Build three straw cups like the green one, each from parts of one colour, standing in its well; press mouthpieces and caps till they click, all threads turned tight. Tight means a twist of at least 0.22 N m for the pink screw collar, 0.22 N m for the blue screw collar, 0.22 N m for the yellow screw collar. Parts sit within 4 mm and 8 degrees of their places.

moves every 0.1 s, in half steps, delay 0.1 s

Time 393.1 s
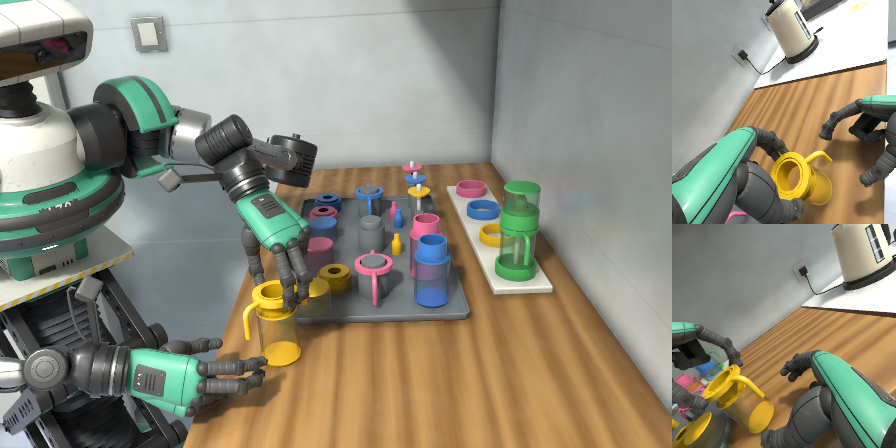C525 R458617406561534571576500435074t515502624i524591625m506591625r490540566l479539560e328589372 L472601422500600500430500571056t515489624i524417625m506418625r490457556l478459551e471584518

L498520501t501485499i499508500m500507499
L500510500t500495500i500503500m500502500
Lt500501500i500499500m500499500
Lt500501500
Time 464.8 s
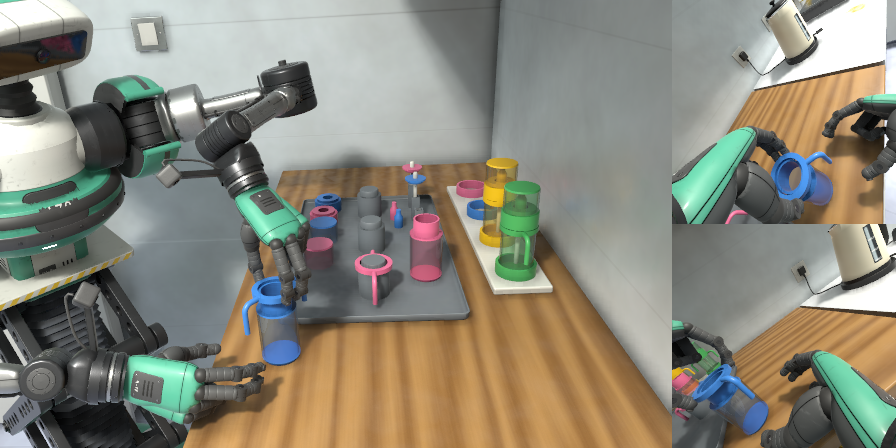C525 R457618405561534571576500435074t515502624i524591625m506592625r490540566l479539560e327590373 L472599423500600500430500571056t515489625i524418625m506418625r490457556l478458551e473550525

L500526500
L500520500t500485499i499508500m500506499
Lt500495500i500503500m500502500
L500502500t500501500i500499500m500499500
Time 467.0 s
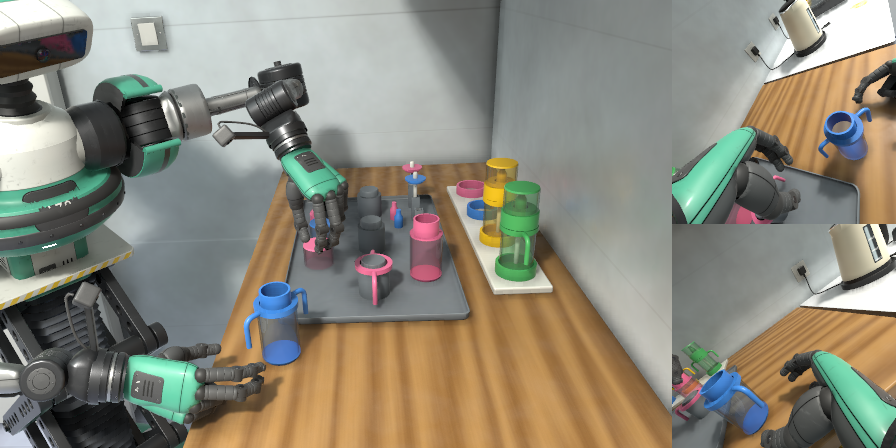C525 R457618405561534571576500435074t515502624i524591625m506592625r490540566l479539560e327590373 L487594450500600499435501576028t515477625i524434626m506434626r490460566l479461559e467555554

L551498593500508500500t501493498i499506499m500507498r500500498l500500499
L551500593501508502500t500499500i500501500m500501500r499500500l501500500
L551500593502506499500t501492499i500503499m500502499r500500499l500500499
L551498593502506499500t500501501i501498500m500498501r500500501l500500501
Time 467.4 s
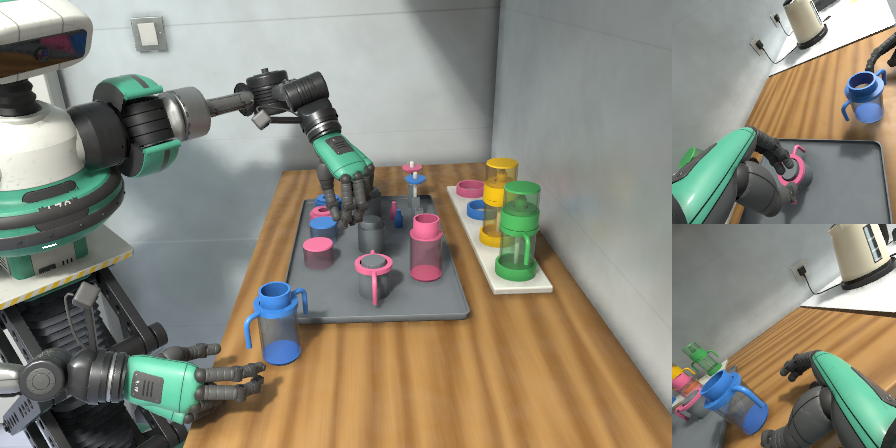C525 R457618405561534571576500435074t515502624i524591625m506592625r490540566l479539560e327590373 L498594470500600499440500580015t515470624i523439625m506439624r490460565l479461559e457560570

L551500593502508499500t499500500e462520538
L552500595500508500500e466520530
L552500595500508500500e470518524
L551496593502508499500e476512518
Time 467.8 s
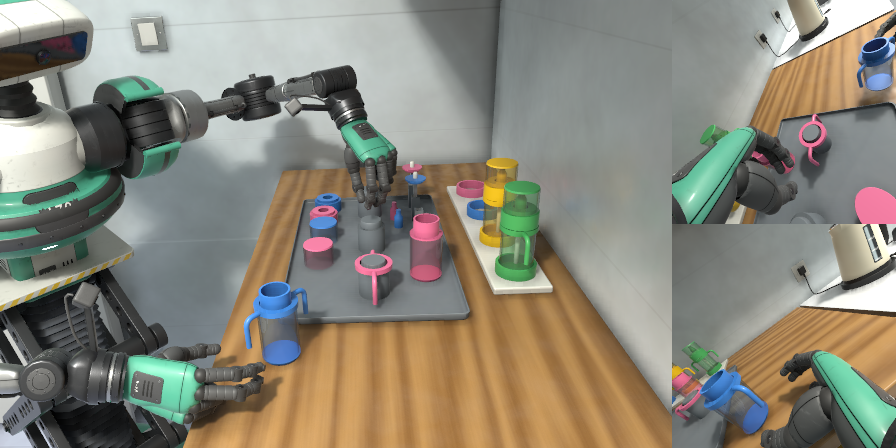C525 R457618405561534571576500435074t515502624i524591625m506592625r490540566l479539560e327590373 L509594491500600500444500583016t515469624i524437625m506438625r490460566l478461560e449564578

L549498593502508499500e485510511
L549500593502508499500e488506508
Re501500502 L551500593500508500500e495504504
L551500593500506500500
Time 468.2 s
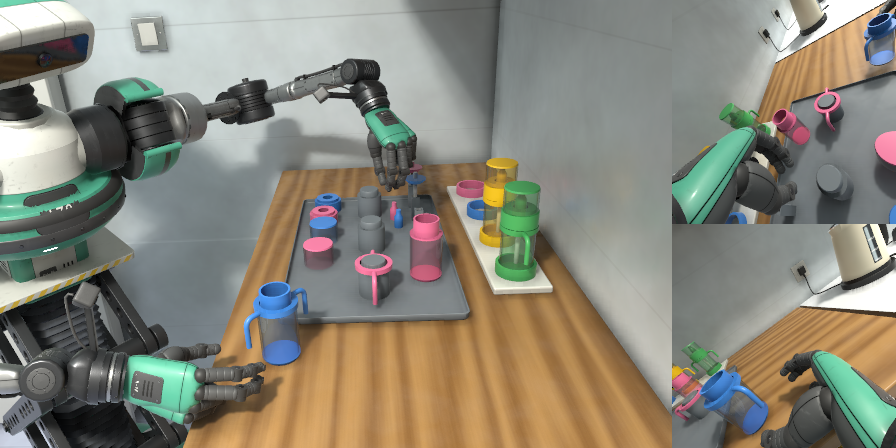C525 R457618405561534571576500435074t515502624i524591625m506592625r490540566l479539560e327591372 L520594511500600500450500586017t515469624i524437625m506437625r490460566l478461560e445566581

L551500593502506499500
L548500590502508499500
L542498577502508499500
L534498560
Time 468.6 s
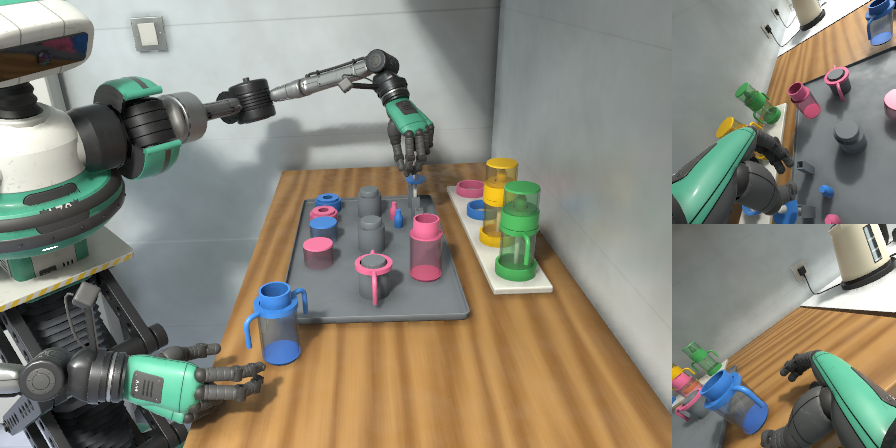C525 R457618405561534571576500435074t515502624i524591625m506592625r490540566l479539560e327591373 L530594531500600499454500589017t515469624i524437625m506437625r490460566l478461560e446566580

L520500536502502499500
hold
hold
hold
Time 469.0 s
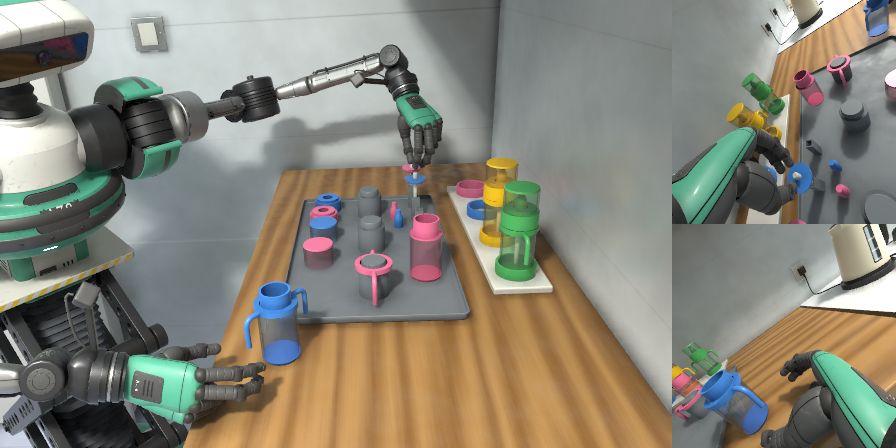C525 R457618405561534571576500435074t515502624i524591625m506592625r490540566l479539560e327591373 L535594539500600500457500590017t515469624i524437625m506437625r490460566l478461560e449564579

hold
hold
L502510499
L502522499
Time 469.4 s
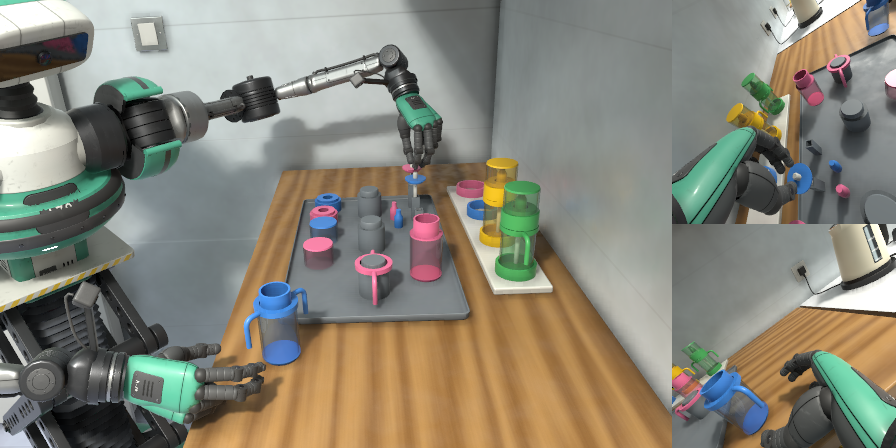C525 R457618405561534571576500435074t515502624i524591625m506592625r490540566l479539560e327591373 L535594539500600500456500590017t515469624i524437625m506437625r490460566l478461560e449565579

L502528499
L500526500
L498516501
hold
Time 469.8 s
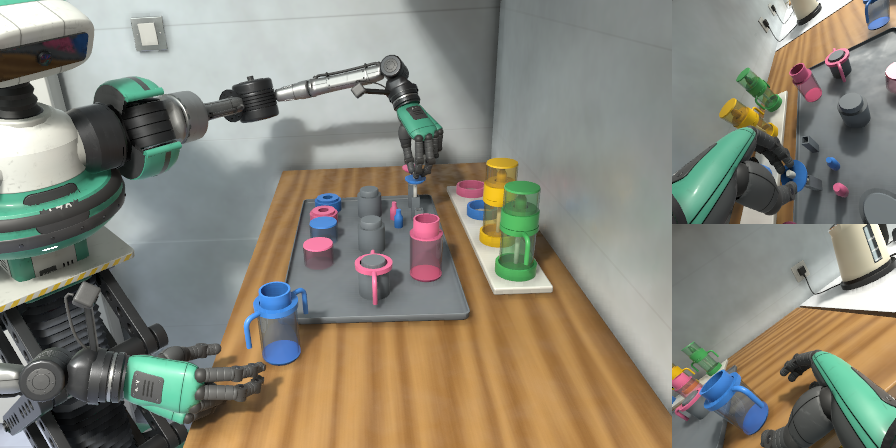C525 R457618405561534571576500435074t515502624i524591625m506592625r490540566l479539560e327591373 L535600539500600500456500590017t515469624i524437625m506437625r490460566l478461560e448565579

hold
Lt500498500i500502500m500503500
Lt500496500i500504500m500505500
Lm500505500
Lt500496500i500505500m500504500
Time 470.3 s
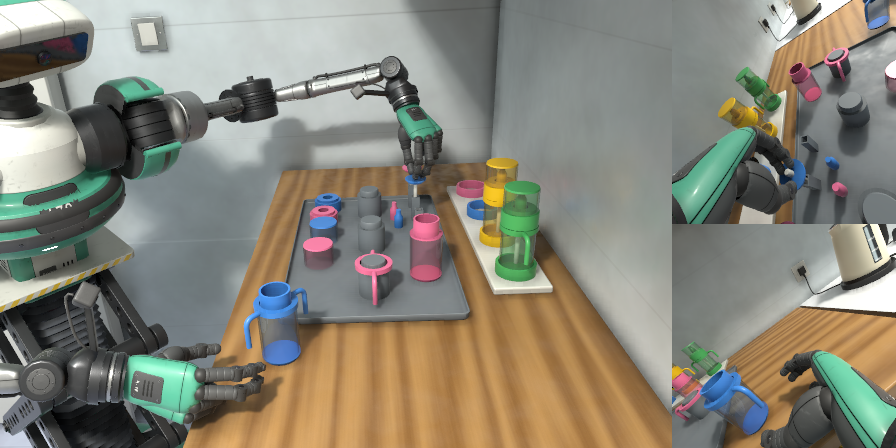C525 R457618405561534571576500435074t515502624i524591625m506592625r490540566l479539560e327591373 L535600539500600500456500590013t515468624i524439625m506440626r490460566l478461560e448565579

Lt500496500
Lt501496499i499502500m500503499l500500499
L500500500t501491497i499504498m500505497r500500497l500500497
Lt502487496i498506498m499507497l501500497
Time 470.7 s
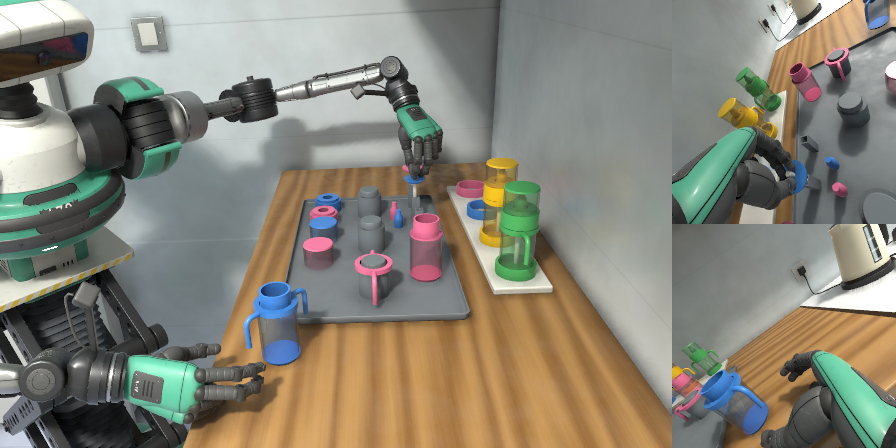C525 R457618405561534571576500435074t515502624i524591625m506592625r490540566l479539560e327591373 L535600539500600500456500590005t515463624i524443625m506444625r490460566l478461560e448565579

L500494500t501491497m499505498r500500497
L500466500m500502500r500500497l501499498
L500434500t501495499i499507498m500500501l501499498
L497410499r500500497l500500498
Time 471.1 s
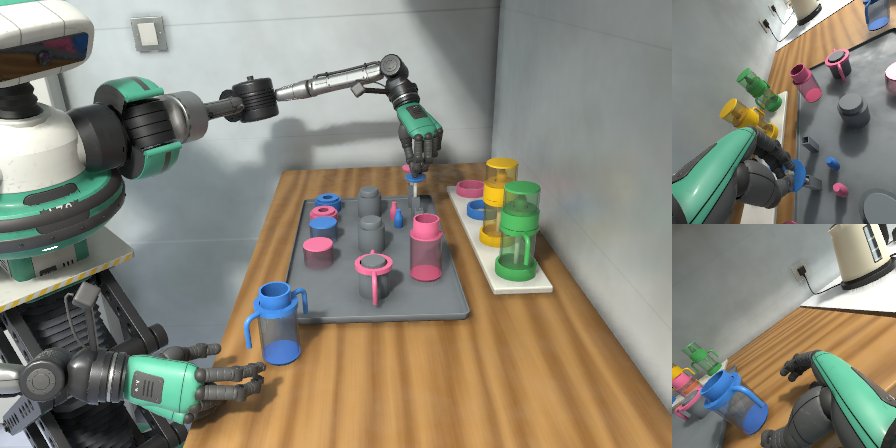C525 R458618405561534571576500435074t515502624i524591625m506592625r490540566l479539560e327591373 L536597539500600500456500590000t515460623i523442625m506450623r490460562l479460556e448565579

L493402490t501494498r500500497l500500498
L476428457t501494498i499505498l500500498
L459464425t501495499i499505499r500499498l500499498
L450484409t501498500i499504499m501499501
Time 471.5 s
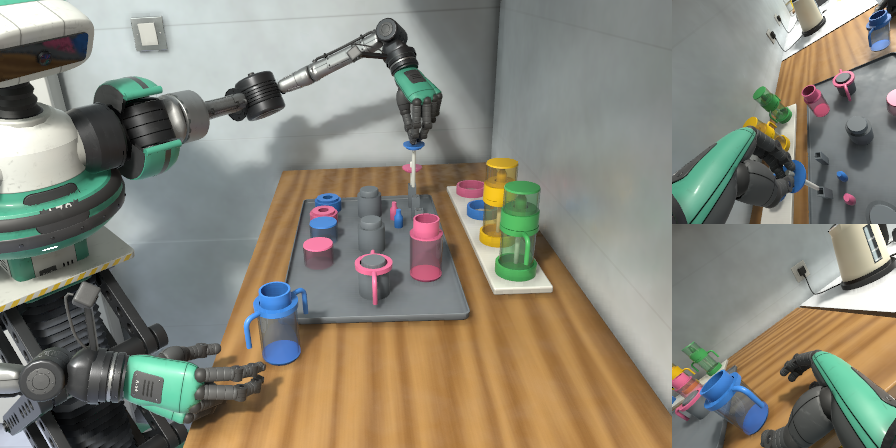C525 R457618405561534571576500435074t515502624i524591625m506592625r490540566l479539560e327591373 L533579535500600500456500590000t514460623i524443625m506449624r490460559l479460553e451562576

L446488406t501499500m501498501r500498500l500499500
L446488406498500501500r500499501l500500501
L448488405i499503499r500500502l500501502
L448490405t501499500r500501503l501501503
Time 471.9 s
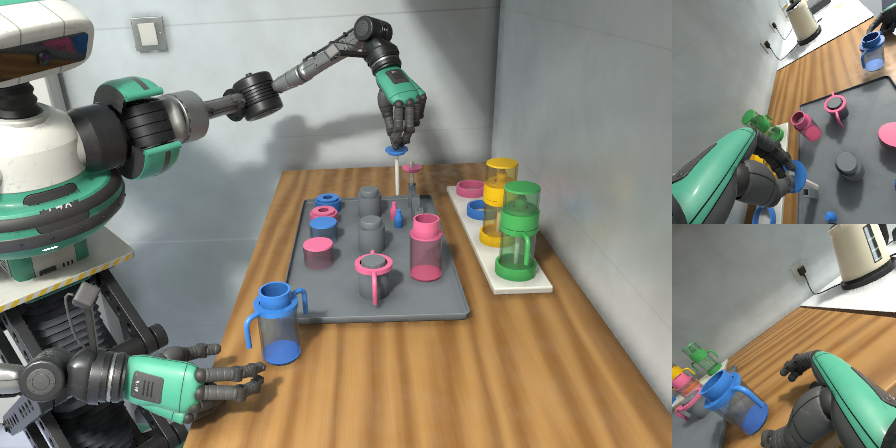C525 R457618405561534571576500435074t515502624i524591625m506592625r490540566l479539560e327591373 L522576515500600501456500590001t514462624i524443626m506449624r490458558l478459553e450562577

L448490405
L446488406t501499500i500502499r500500502l500500502
L446488406r500500502
L449490407t501499499l500500502e527484472
